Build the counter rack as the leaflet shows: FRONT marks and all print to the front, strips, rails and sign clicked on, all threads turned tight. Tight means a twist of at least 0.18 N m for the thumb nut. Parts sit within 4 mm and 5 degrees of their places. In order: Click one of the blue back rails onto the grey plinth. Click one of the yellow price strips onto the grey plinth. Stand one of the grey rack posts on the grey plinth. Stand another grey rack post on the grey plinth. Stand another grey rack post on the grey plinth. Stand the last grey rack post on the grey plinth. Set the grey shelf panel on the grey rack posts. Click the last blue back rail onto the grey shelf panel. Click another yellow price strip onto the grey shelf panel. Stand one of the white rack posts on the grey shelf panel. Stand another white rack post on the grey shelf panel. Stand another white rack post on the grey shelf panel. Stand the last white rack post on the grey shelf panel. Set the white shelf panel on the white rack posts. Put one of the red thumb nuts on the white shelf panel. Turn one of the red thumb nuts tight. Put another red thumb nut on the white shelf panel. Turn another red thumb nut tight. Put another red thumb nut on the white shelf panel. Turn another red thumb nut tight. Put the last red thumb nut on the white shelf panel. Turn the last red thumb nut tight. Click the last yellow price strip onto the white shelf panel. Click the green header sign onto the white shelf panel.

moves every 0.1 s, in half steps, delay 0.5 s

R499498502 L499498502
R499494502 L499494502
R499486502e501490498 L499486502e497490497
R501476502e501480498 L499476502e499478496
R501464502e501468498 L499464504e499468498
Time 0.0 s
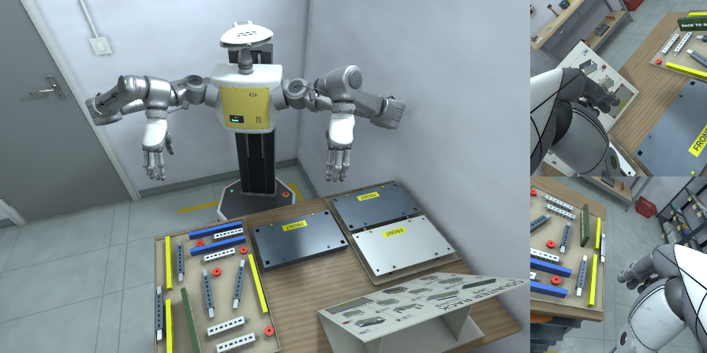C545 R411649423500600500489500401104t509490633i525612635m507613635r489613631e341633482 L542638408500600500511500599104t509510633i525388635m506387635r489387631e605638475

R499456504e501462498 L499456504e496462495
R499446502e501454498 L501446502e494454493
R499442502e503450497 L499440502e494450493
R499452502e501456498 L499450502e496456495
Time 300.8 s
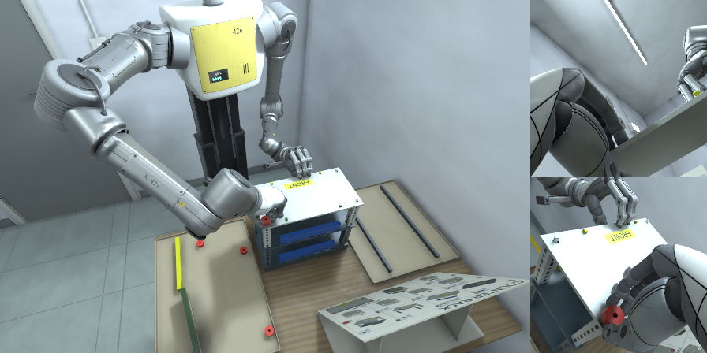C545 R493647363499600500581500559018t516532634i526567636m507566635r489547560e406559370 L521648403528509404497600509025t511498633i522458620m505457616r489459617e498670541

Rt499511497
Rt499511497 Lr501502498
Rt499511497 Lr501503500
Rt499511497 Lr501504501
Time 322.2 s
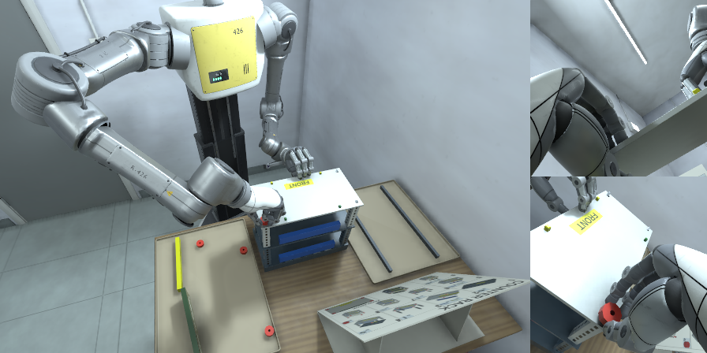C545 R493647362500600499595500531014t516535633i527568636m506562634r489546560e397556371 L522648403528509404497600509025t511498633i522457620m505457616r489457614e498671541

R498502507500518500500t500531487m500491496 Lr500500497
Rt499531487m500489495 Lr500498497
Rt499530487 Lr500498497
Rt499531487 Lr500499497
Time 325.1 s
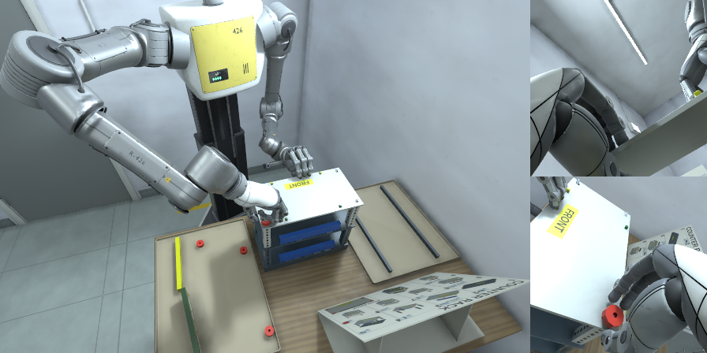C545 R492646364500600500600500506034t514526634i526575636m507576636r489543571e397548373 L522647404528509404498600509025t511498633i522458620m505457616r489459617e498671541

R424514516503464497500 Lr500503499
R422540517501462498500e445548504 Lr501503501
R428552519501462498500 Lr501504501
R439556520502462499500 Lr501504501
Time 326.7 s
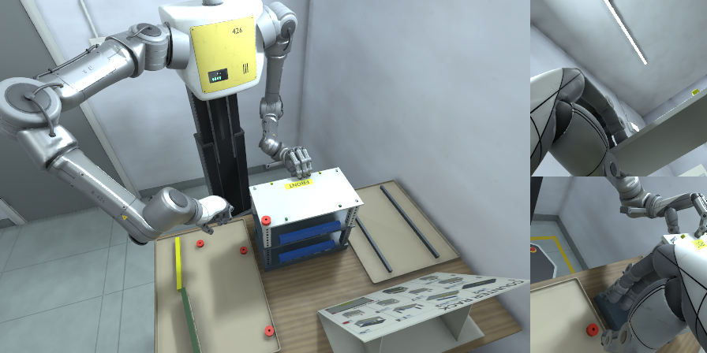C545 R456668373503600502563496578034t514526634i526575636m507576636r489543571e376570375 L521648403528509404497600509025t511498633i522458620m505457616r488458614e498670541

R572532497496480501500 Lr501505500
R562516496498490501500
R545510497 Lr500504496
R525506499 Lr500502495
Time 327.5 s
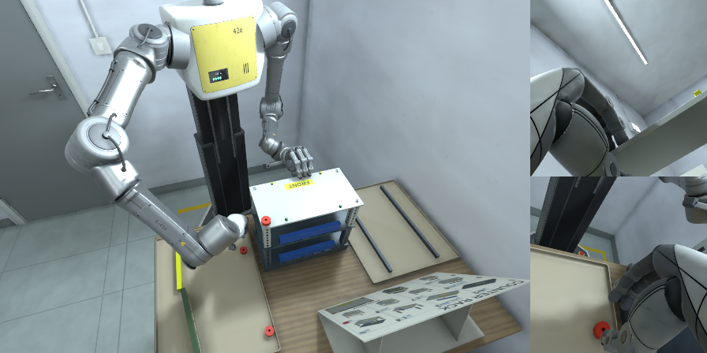C545 R469693376500600501524499597034t514526634i526575636m507576636r489543571e404590371 L522648403528509404497600509025t511498633i522458620m505457616r489459618e498670541

Lr500503499
R501502502 Lr500504500
R501510502 Lr501505501
R499522502 Lr501506500
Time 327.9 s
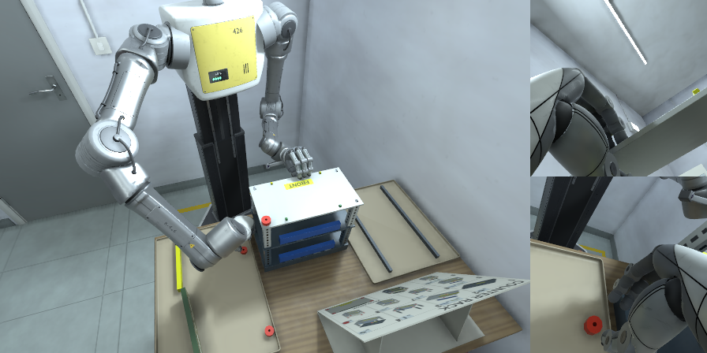C545 R472694375500600501524499597034t514526634i526575636m507576636r489543571e408591371 L522648403528509404497600509025t511498633i522458620m505457616r489458614e498670541

R501532502e514520506 Lr501505500
R501538502 Lr501504498
R501536502 Lr501503495
R499530502 Lr500501496
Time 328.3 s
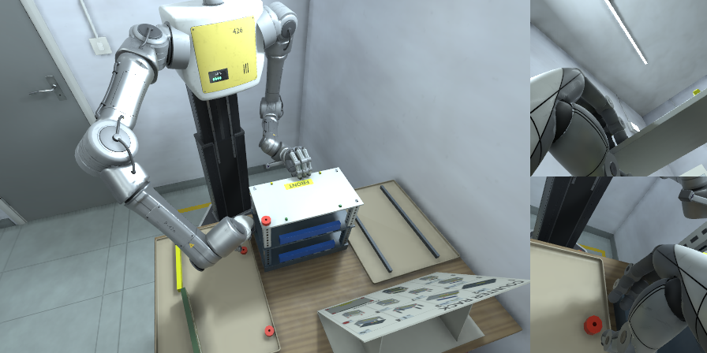C545 R472694375500600500524499597034t514526634i526575636m507576636r489543571e407591371 L522648403528509404497600509025t511498633i522458620m505457616r488458614e498670541

R501522504 Lr500500496
R501518504 Lr500500496
R501512502 Lr500502496
R501508502 Lr500503497
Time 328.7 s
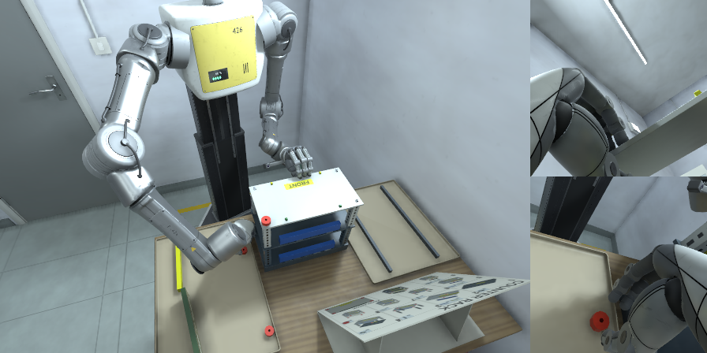C545 R472700375500600501524499597034t514526634i526575636m507576636r489543571e410595373 L522648404528509404498600509025t511498633i522458620m505457616r489459617e498670541

R499502498 Lr500504498
R498500494 Lr500505500
R498498494 Lr499506500
R499496496 Lr500506500
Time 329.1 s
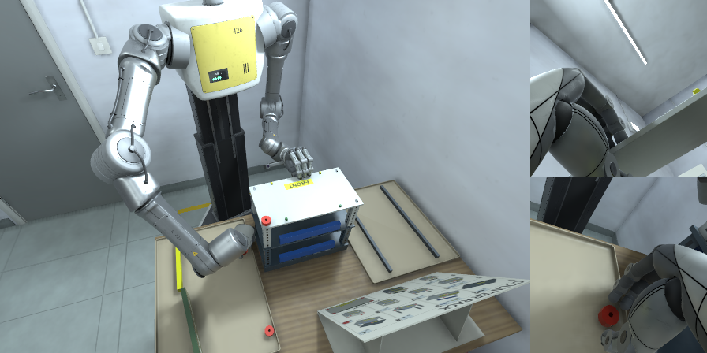C545 R472706375500600501524499597034t514526634i526575636m507576636r489543571e411600374 L522648403528509404497600509025t511498633i522458620m505457616r489457614e498670541

R499490498
R502480501
R504472505 Lr501503495
R502464508 Lr500501496
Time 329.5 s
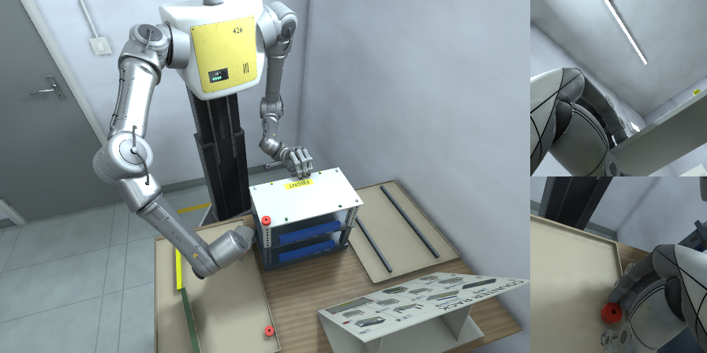C545 R472707375500600501524499597034t514526634i526575636m507576636r489543571e411601374 L522648403528509404497600509025t511498633i522458620m505457616r489458614e498670541

R503456510 Lr500499497
R503452512 Lr500500496
R503456510
R502470508500500500500 Lr500502497
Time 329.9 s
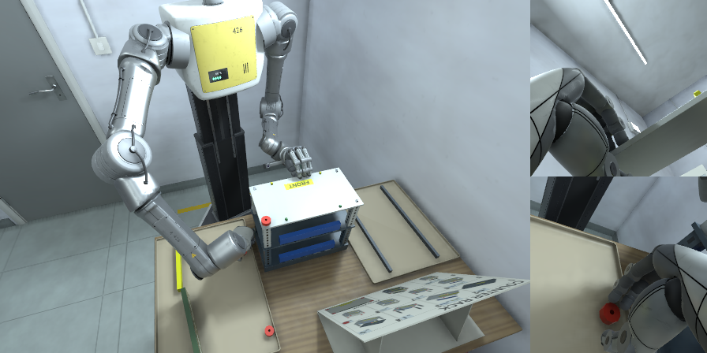C545 R471706374500600501524499597034t514526634i526575636m507576636r489543571e411600374 L521648403528509404498600509025t511498633i522458620m505457616r489460617e498670541

R501484504 Lr500504500
Lr500505501
Lr500507500
Lr501506500
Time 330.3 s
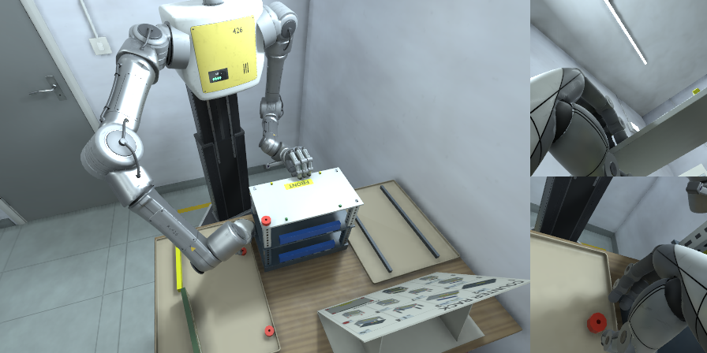C545 R472697375500600500524500597034t514526634i526575636m507576636r489543571e409593372 L522648403528509404497600509025t511498633i522458620m505457616r489457614e498670541

hold
Lr501504497
Lr500502495
Lr500499497
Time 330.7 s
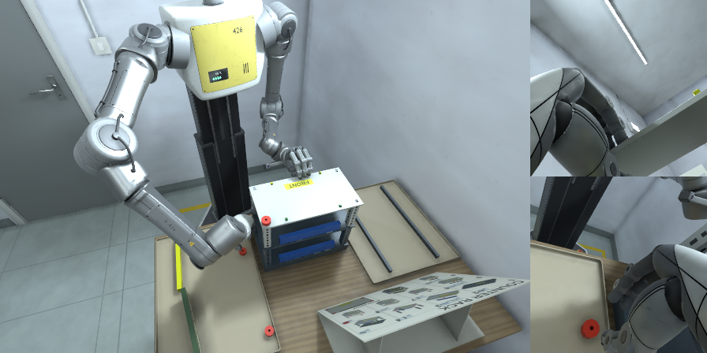C545 R472693376500600500524500597034t514526634i526575636m507576636r489543571e407590371 L521648403528509404497600509025t511498633i522457620m505457616r489458615e498670541

R501500502 Lr500498498
Lr500499497
Lr500501496
Lr500503496
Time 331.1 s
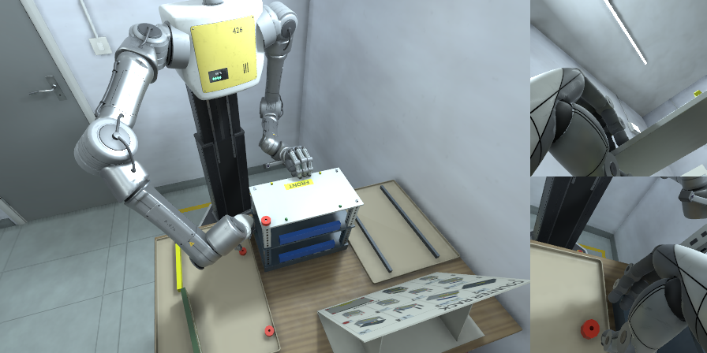C545 R472693376500600500524500597034t514526634i526575636m507576636r489543571e408590371 L522647404528509404498600509025t511498633i522458620m505457616r489460617e498670541

R501506502 Lr500505499
R501516502 Lr500506500
R499528504 Lr499508499
R500536506 Lr499507500
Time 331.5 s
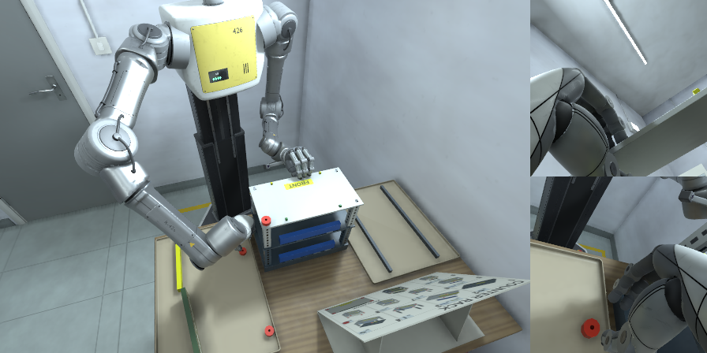C545 R472694376500600500524500597034t514526634i526575636m507576636r489543571e408590371 L522648403528509404497600509025t511498633i522457620m505456616r489457615e498670541

R501542504 Lr500505499
R501544504 Lr501504498
R501540502 Lr500502495
R501532502 Lr500499497
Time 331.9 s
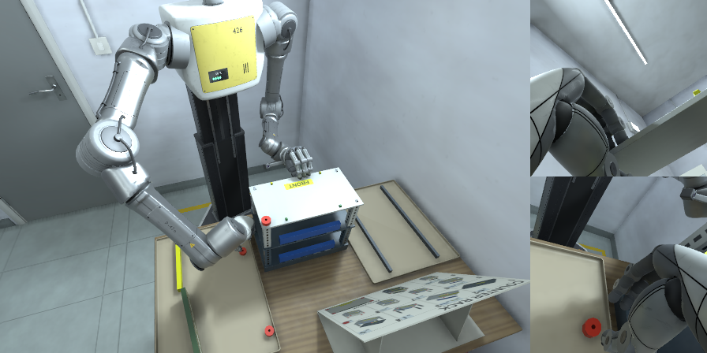C545 R472695376500600500524500597034t514526634i526575636m507576636r489543571e408592372 L521648403528509404497600509025t511498633i522458620m505457616r489459614e498670541

R501522502 Lr500498498
R501516504 Lr500499497
R501508502
Lr500502498
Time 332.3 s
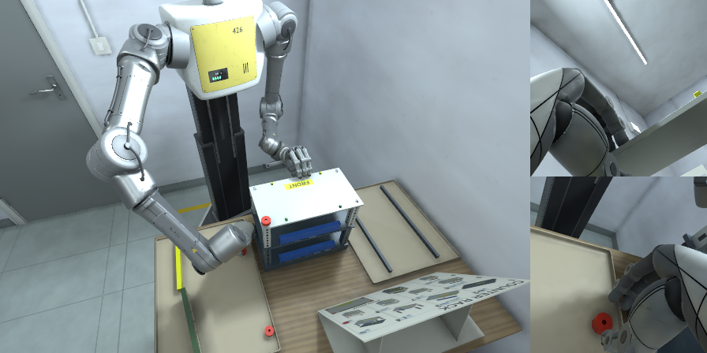C545 R472704376500600500524499597034t514526634i526575636m507576636r489543571e410599373 L521647404528509404498600509025t511498633i522458620m505457616r489460617e498670541

R501498502 Lr500503500
Lr500505501
Ri500498500m500498500 Lr500507500
Rt500503501i500495500m500495500 Lr500507500
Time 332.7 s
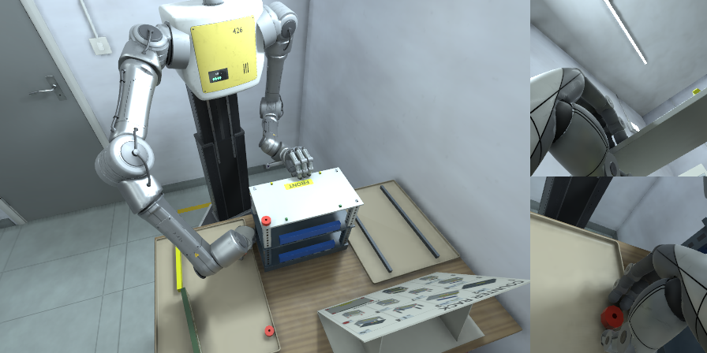C545 R472710376500600500524499597034t514526634i526575636m507576636r489543571e412603375 L522648403528510404497600509025t511498633i522457620m505456616r489457614e498670541

Ri500494500m500495500 Lr500506498
Rt501504501i500494500m500494500 Lr501504496
Rt501505500i500494500m500494500 Lr501502495
Rt501506500i500494500m500494500 Lr500499497
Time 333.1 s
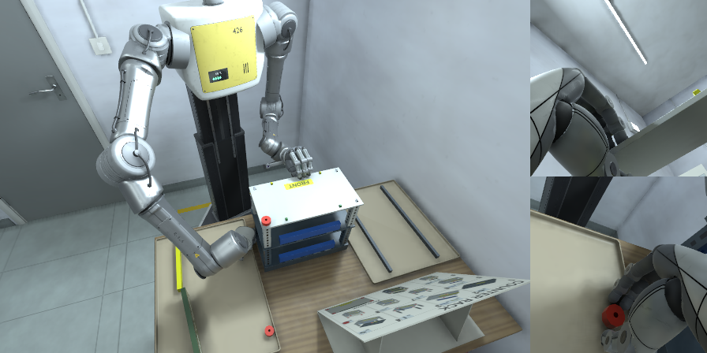C545 R472710376500600500524500597034t514526634i526575636m507576636r489543571e412604375 L521648403528509404497600509025t511498633i522457620m505457616r489458614e498670541

Rt500501500i500496500m500494500 Lr500499497
Rt501507498i499497499m500497498 Lr500500497
Rt501514496i498495498m500495497r500500497 Lr500501497
Rt502521494i498493497m500494496 Lr500503498
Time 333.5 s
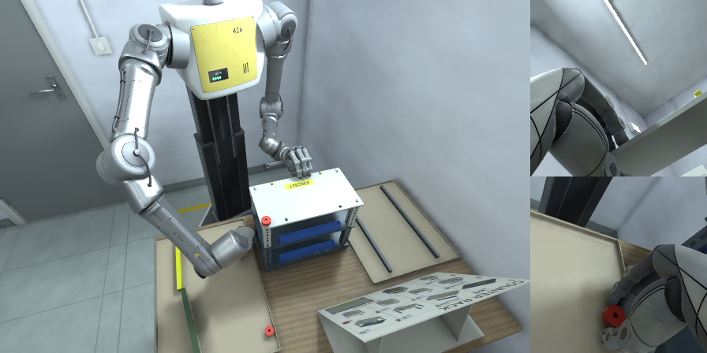C545 R472710376500600500524500597025t515528635i526569636m507570636r489543571e412604375 L521647404528509404498600509025t511498633i522458620m505457616r489460617e498670541

Rt502519494i499492497m500492496r500500497 Lr500504499
Rt502519495i499490497r500500497 Lr500505500
Rt502518495m499491497r500500497 Lr499506500
Rt501518495r500500497 Lr500506500
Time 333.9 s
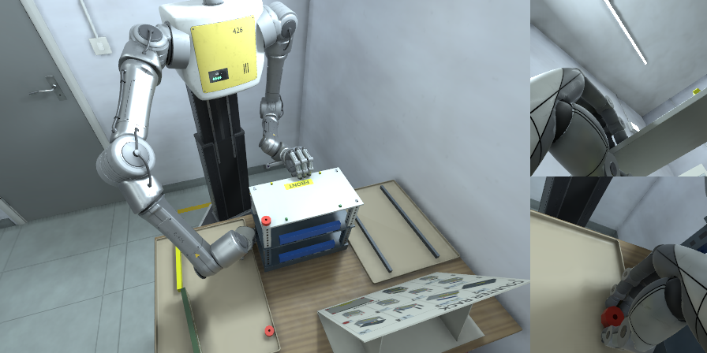C545 R472710376500600500524500597021t515529635i526565636m507566636r489543571e412603375 L522648403528509404497600509025t511498633i522458620m505456616r489457614e498670541

Rt502518495i498491497r500501497 Lr500505499
Rt502518495m500491496r500501497 Lr501504497
Rt501518495r500501497 Lr501502495
Rt501518495r500501498 Lr500500496
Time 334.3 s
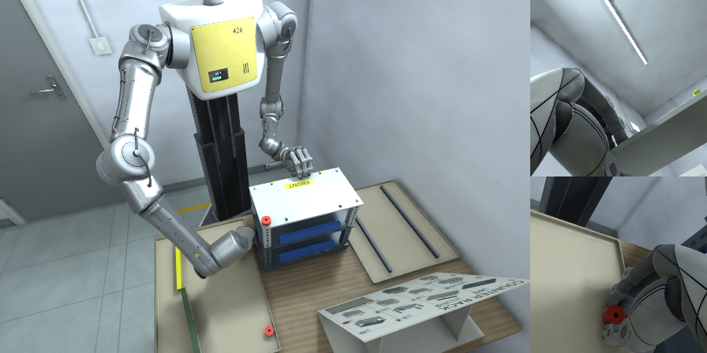C545 R472710376500600500524500597019t515532634i526566636m507567635r489543567e412604375 L521648403528509404497600509025t511498633i522458620m505457616r489458614e498670541

Rt501518494 Lr500499497
R490492503t502519494r500501499 Lr500500496
R478482504t501519494r500502499 Lr500502496
R464472506500498500500t501518495 Lr500503498
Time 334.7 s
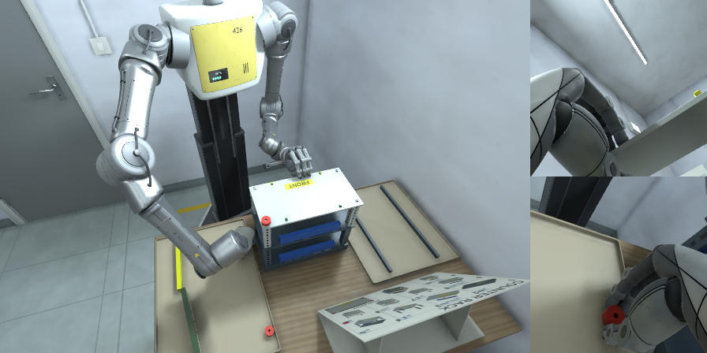C545 R472710376500600500524500597018t515532634i526566636m507567636r489544563e412604375 L521648403528509404498600509025t511498633i522458620m505457616r489460617e498670541

R455462509500496500500t501518495 Lr500505500
R455438511501486498500t501518495 Lr499506500
R467414514503472497500t501518494e475428485 Lr499507500
R484398515503464497500t501519494 Lr500506500
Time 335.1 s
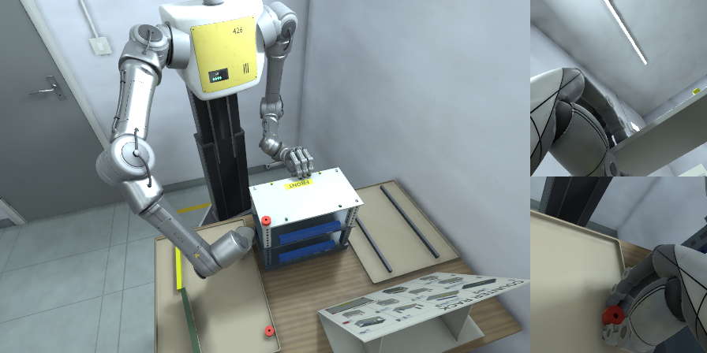C545 R471710376500600500524500597018t515532634i526566636m507566635r489545561e411603375 L522648403528509404497600509025t511498633i522457620m505456616r489457614e498670541

R499398517503462497500t501519494 Lr501505499
R509400516501462498500t501518495 Lr500503496
R513404517502460499500t501518495 Lr500501496
R518404518500460500500t501518495 Lr500498498
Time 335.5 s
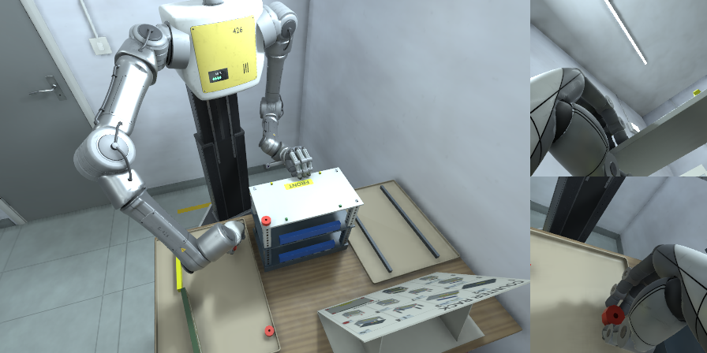C545 R463702378501600500520500598018t515531634i526565636m507566635r489547560e402595372 L521648403528509404497600509025t511498633i522458620m505457616r489459615e498670541

R520408519500462500500t501518494 Lr500498498
R527408521500462500500t501519494 Lr500499497
R532410524499460502500t501518495e549444502 Lr500501497
R540412528499460502500t501518495e560442505 Lr500502498
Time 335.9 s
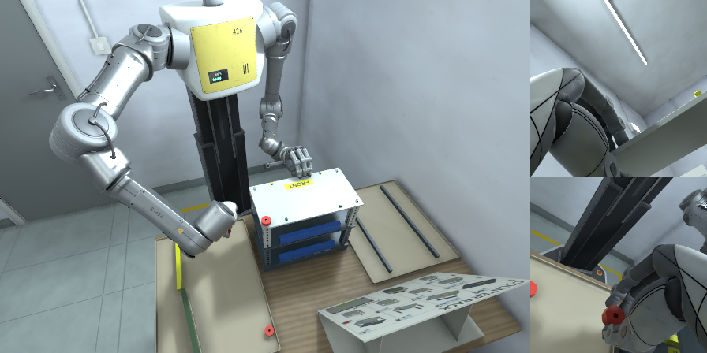C545 R461681381505600501493499600018t515532634i526566636m507566635r489547560e401579370 L522647404528509404498600509025t511498633i522458620m505457616r489460617e497671541

R547416532499462504500t501518495 Lr500504500
R556424535497464505500t501518495 Lr500505501
R563436538497466503500t501518495 Lr499507500
R558462533499472502500t501519495 Lr500506500
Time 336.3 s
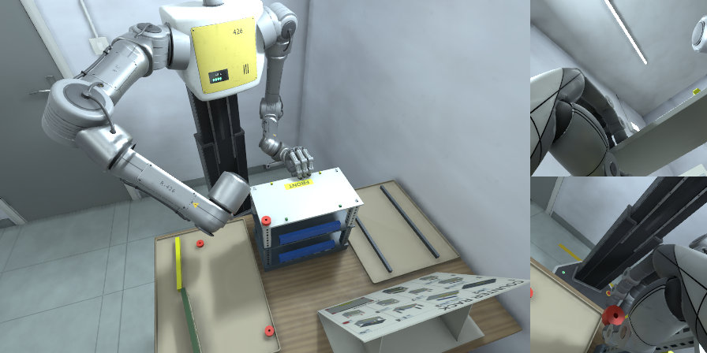C545 R465662384505600502466500594018t515532634i526566636m507566635r489547560e405566370 L522648403528509404497600509025t511498633i522457620m505456616r489457614e498671541

R545492526499480502500t501519495 Lr500505498
R527514515499488502500t501519494 Lr501504496
R512520507499494502500t501518494 Lr500502495
R502516501500498500500t501518494 Lr500500497
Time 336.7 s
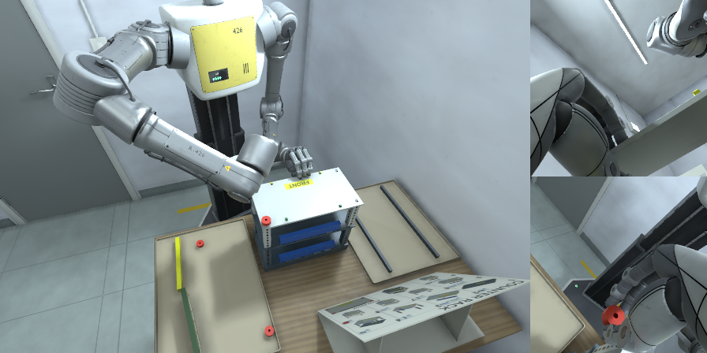C545 R474645390503600502441500581018t515531634i526565636m507566635r489547560e418555371 L521648403528509404497600509025t511498633i522457620m505457616r489458615e498670541

Rt501518495 Lr500499497
Rt501518495 Lr500500496
Rt501518495 Lr500501496
R499498504t501518495 Lr500503498
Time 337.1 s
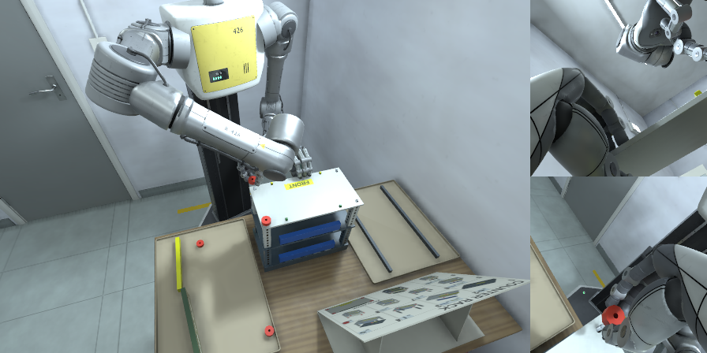C545 R484641395500600501429500570018t515531634i526565636m507566635r489547560e431553374 L522648404528509404497600509025t511498633i522458620m505457616r489459617e498670541

Rt501518495 Lr500504500
R499500502t501518495 Lr500506500
R499504498t501518495 Lr501507500
R499506498t501518495 Lr501506500
